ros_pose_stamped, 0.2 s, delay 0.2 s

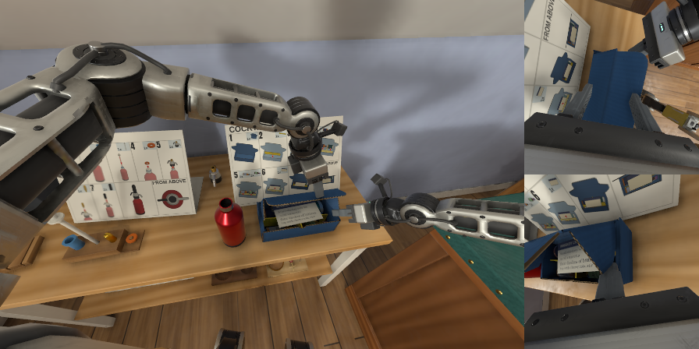R 443 -192 86, 38 54 -75, 44 -82 -37, 0. L 449 -96 209, 8 -34 -94, -96 -26 1, 63. Base. Camera 119 9 567, 69 8 -72, 11 -99 0
right_pose: {position: {x: 0.4427, y: -0.1923, z: 0.0861}, orientation: {x: -0.920, y: -0.170, z: -0.251, w: 0.248}}
right_gripper: {position: 0.0000}
left_pose: {position: {x: 0.4489, y: -0.0959, z: 0.2088}, orientation: {x: 0.783, y: -0.596, z: 0.135, w: 0.111}}
left_gripper: {position: 0.0629}
base: {forward: 0.0000, left: 0.0000, turn_left: 0.000}

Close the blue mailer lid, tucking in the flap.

right_pose: {position: {x: 0.4447, y: -0.1924, z: 0.0813}, orientation: {x: -0.921, y: -0.169, z: -0.250, w: 0.246}}
left_pose: {position: {x: 0.4413, y: -0.0988, z: 0.1745}, orientation: {x: 0.783, y: -0.597, z: 0.120, w: 0.128}}
left_gripper: {position: 0.0639}
